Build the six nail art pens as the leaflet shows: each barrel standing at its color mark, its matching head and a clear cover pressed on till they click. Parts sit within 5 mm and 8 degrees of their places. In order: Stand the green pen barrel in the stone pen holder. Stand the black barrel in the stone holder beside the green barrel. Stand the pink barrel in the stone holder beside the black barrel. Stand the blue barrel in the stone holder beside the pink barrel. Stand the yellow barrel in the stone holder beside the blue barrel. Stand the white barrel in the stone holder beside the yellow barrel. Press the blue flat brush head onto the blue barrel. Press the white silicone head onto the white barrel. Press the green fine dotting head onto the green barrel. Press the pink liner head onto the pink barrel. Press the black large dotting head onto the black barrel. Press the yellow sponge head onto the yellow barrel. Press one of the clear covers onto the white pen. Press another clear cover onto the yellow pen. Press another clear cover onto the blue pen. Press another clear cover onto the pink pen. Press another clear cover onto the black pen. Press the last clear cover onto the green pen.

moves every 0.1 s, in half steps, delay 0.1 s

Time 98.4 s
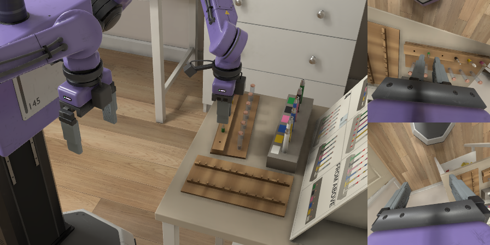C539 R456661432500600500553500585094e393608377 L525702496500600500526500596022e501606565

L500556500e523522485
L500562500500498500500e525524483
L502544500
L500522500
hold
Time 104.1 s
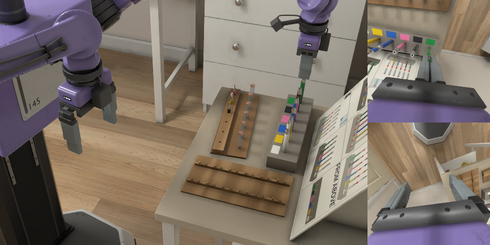C539 R456661432500600500553500585094e393608377 L579687520500600500535500594007e508617563

L500508500
L500514500
L500516500
L500512500500500500515
hold
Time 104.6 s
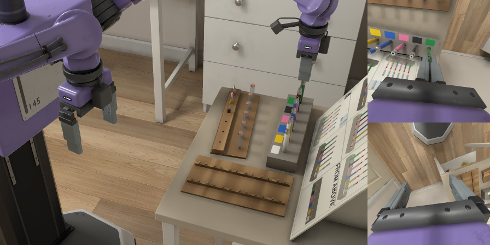C539 R456661432500600500553500585094e393608377 L579689520500600500535500594016e509617563

hold
hold
L500496500
L500478500e498498502
L494456502e492490508
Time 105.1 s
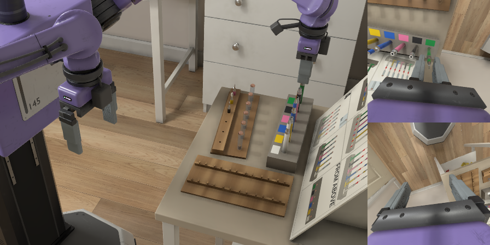C539 R456661432500600500553500585094e393608377 L579689520500600500535500594022e509617563

L468434511500498500500e475476533
L435428524500496500500e456470563
L405454537500494500500e443482590
L390494544502494500500e440508604
L388540544502494502500
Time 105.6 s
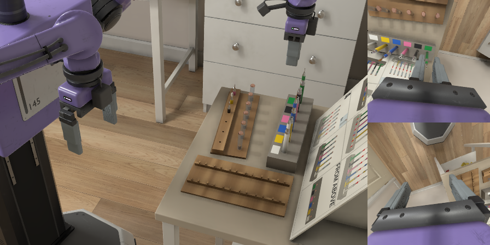C539 R456661432500600500553500585094e393608377 L568678524501600500533500595022e502613572

L397566541502494502500
L411574531500494504500e465584585
L425568523e479644579
L433562520500496504500e484690565
L433570522500496502500e472720547
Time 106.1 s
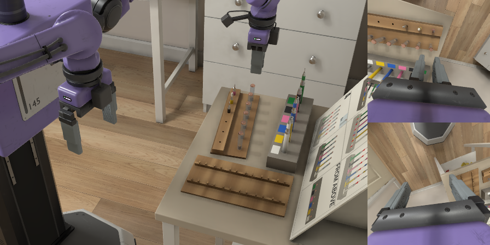C539 R456661432500600500553500585094e393608377 L548690531500600500529500596022e493628593

L427580528500494500500e451696530
L439566526502494500500e449636518
L461536521e466560511
hold
hold
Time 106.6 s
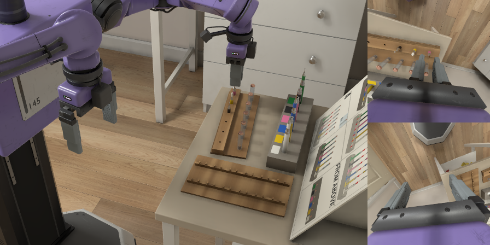C539 R456661432500600500553500585094e393608377 L536702536500600500526500597022e485664600

L500502500
L500504500
L500524500e496498504
L500552500e492500506
L500562500e492494508
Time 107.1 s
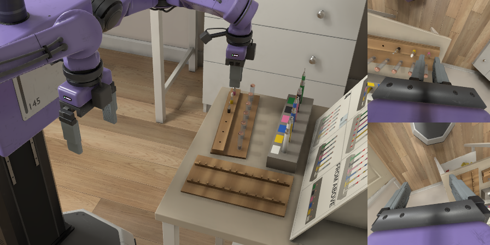C539 R456661432500600500553500585094e393608377 L536704536500600500526500597022e484664600

L500550500e496494504
L500526500
hold
hold
L500500500500500500478
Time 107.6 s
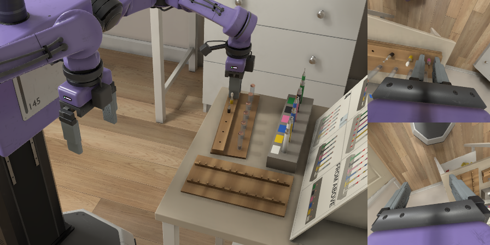C539 R456661432500600500553500585094e393608377 L536712536500600500526500597022e484663601

hold
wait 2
L500498500
L500484500
L500464500
L517438485
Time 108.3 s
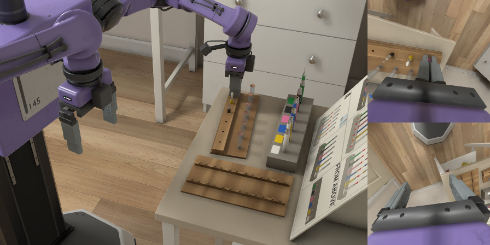C539 R456661432500600500553500585094e393608377 L536712536500600500526500597007e484662601

L535418463500504500500
L558412440500506500500
L571418426500506500500e574338430
L581428419498506500500e569354410
L585436413498506500500e562380396
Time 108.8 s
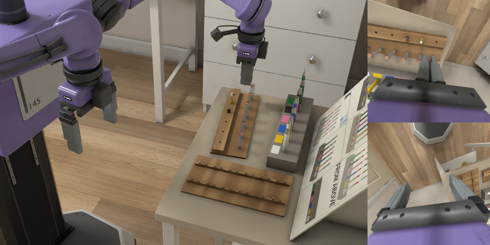C539 R456661432500600500553500585094e393608377 L544696528499600501528499596007e494640595

L587442411498508498500
L589448409498508498500
L591464407
L591480407498506498500
L568496428e535500405
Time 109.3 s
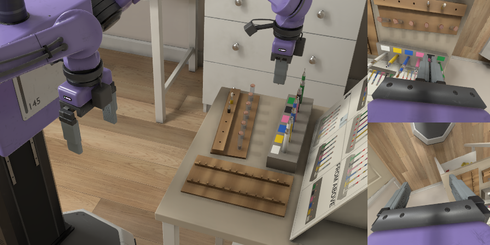C539 R456661432500600500553500585094e393607377 L563684510499600501533500594007e507619570

L537502459498504498500
hold
hold
hold
hold
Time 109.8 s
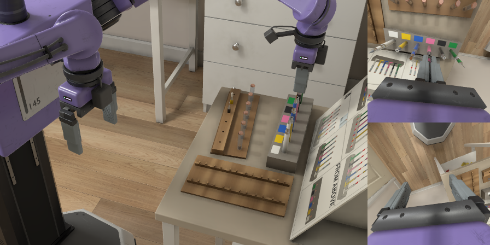C539 R456661432500600500553500585094e393608377 L571684500500600500535500594007e511619557

hold
L500510500
L498520502
L498526502
L500524500
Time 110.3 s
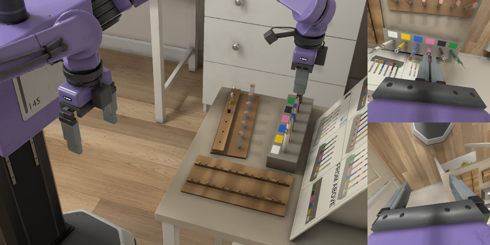C539 R456661432500600500553500585094e393608377 L571685500500600500535500594007e511620558

L500516500
hold
hold
hold
hold
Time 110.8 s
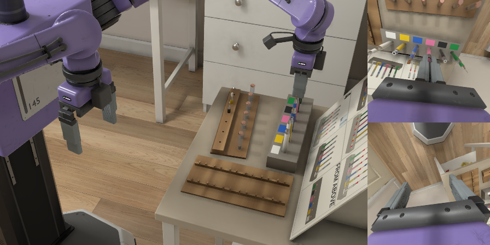C539 R456661432500600500553500585094e393608377 L571688500500600500535500594007e512620558

L500512500
L500518500
L500522500
L500522502
hold
hold
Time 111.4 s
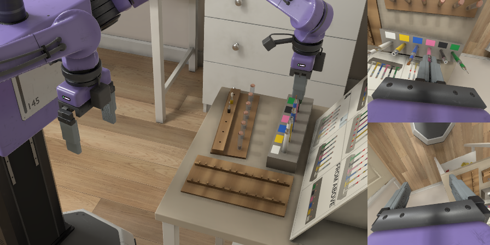C539 R455661432500600500553500585094e393607377 L571689500500600500535500594007e512621558

L500496500
L500482500
L502480500
hold
hold
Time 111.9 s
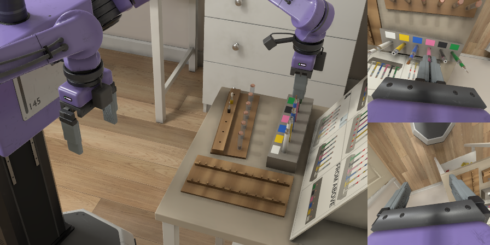C539 R456662432500600500553500585094e393608377 L572688500500600500535500594007e511620558

hold
hold
L500508500
L500514500
L498516500
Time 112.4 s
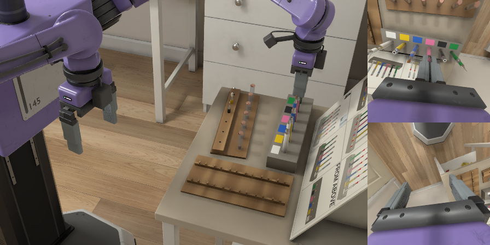C539 R456661432500600500553500585094e393608377 L572687500500600500535500594007e511620557

L500512500500500500515
hold
hold
hold
L498496500
L498478500
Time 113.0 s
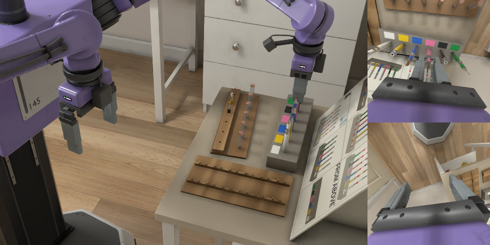C539 R456661432500600500553500585094e393608377 L572689500499600500535500594022e512621557

L496456502
L474440509500498500500e483480527
L445442520500496500500e472480553
L417474533500494500500e465490579
L403510541500494500500e463506589
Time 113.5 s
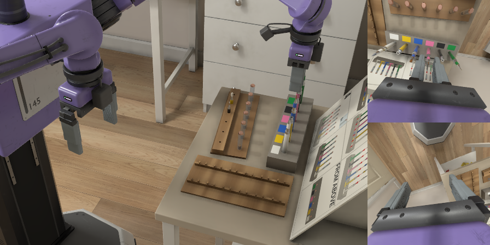C539 R456661432500600500553500585094e393607377 L568681501500600500534500594022e509617561

L396544543500492502500e465524591
L397562541502494502500e469538585
L399572537502492502500
L403576535
L405580535500494502500
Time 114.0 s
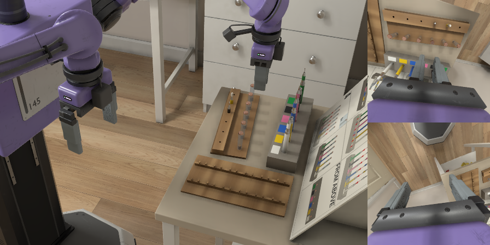C539 R456661432500600500553500585094e393608377 L545690511501600500529500596022e501625583

L413578533500494502500
L439556522
hold
L492508502
hold
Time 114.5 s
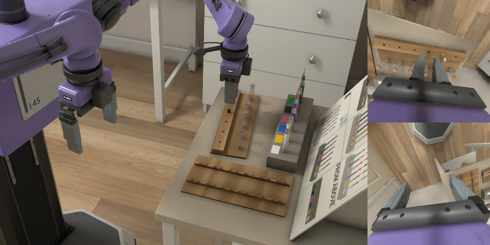C539 R456661432500600500553500585094e393608377 L531702516500600500526500597022e497634591

L498500500500500500500
hold
hold
L502530500
L502556500e508512494
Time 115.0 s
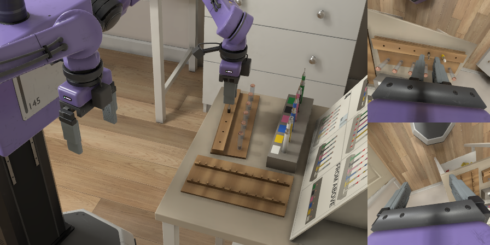C539 R456661432500600500553500585094e393607377 L531702516500600500526500597022e496634591

L500564502
L500546502
L500522500
hold
hold
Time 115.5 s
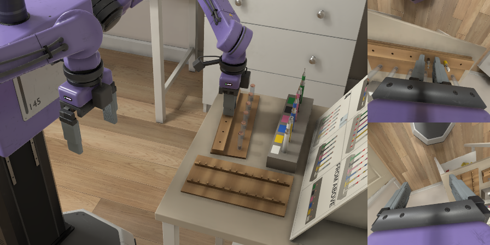C539 R456661432500600500553500585094e393608377 L531712516500600500526500597022e498636590

L500500500500500500478
hold
hold
hold
L500496500
L500480500
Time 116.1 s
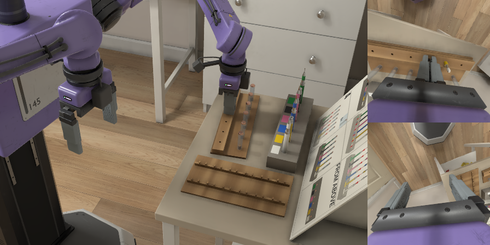C539 R456661432500600500553500585094e393608377 L531712516500600500526500597007e498636590

L504458498
L524434497500502500500
L548418494500504500500
L574416491500506500500
L590422487500506500500
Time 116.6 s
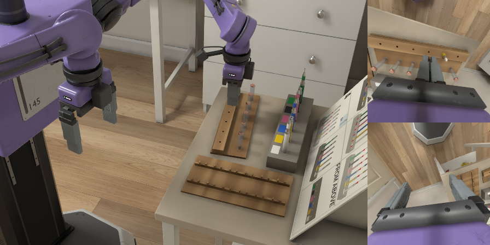C539 R456661432500600500553500585094e393608377 L534703516500600500527500596007e498633590

L601430485500506500500e528448443
L605436486500506500500e530456437
L609444486500506498500e532466431
L613452486500508498500e535472423
L615468484500508498500e537484417
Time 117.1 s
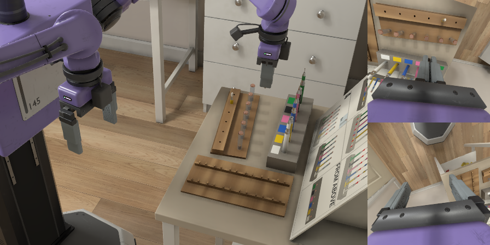C539 R456661432500600500553500585094e393608377 L555688513499600500531500595007e503622577

L611484486e539498415
L578498491500504498500
L542502495
hold
hold
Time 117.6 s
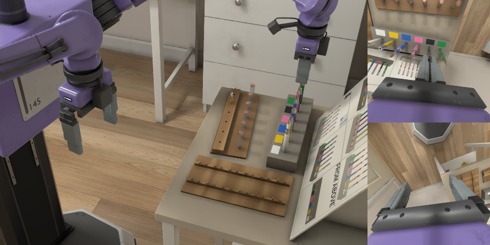C539 R456662432500600500553500585094e393608377 L575684510499600500535500594007e510620562

hold
hold
L500500500
L498504502
L498514502
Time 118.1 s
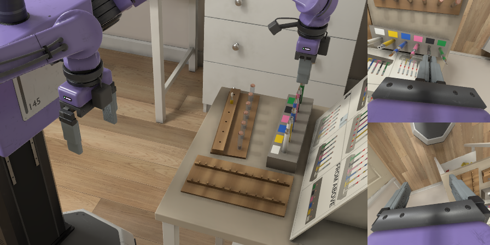C539 R456661432500600500553500585094e393608377 L575684510500600500535500594007e510620562

L498524502
L500526500
L500520500
L500512500
hold
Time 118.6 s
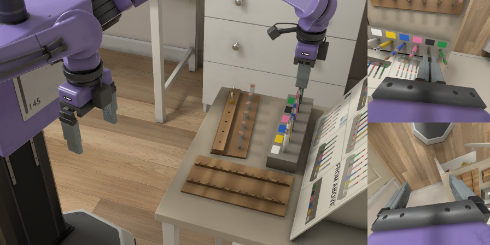C539 R456661432500600500553500585094e393608377 L575687510500600500535500594007e510621562

hold
hold
L500512500
L500518500
L500522500
L500522502
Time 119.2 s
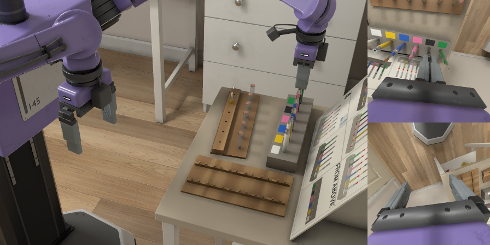C539 R456661432500600500553500585094e393608377 L575688510500600500535500594007e511622563

L502520502
L502512502
L502496502
L500482502
L502480500
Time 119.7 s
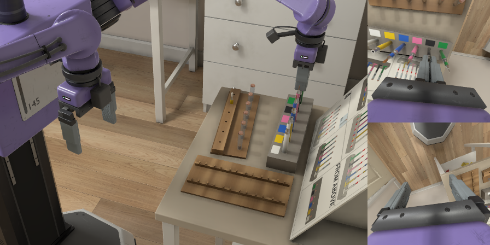C539 R456661432500600500553500585094e393608377 L575689510500600500535500594007e511622562

hold
L498494500
hold
hold
hold
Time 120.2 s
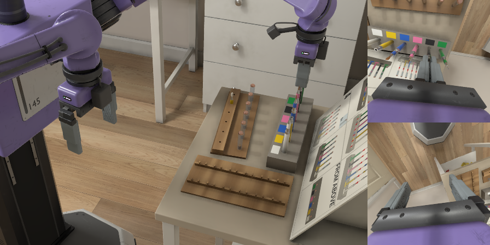C539 R456661432500600500553500585094e393608377 L575687510500600500535500594007e510621562

hold
hold
L498498500
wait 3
L500508500
L500514500
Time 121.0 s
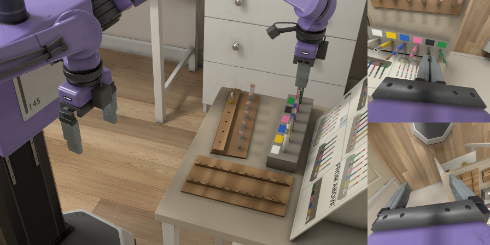C539 R456661432500600500553500585094e393608377 L575687510500600500535500594007e510621563

L500516500
L500512500500500500515
hold
hold
hold
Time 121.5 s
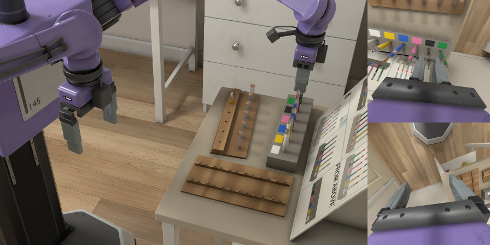C539 R456661432500600500553500585094e393608377 L575689510500600500535500594022e511621562

L500496500
L500478500
L496456502e494492508
L472440511500498500500
L443442522500496500500
L415472533500494500500
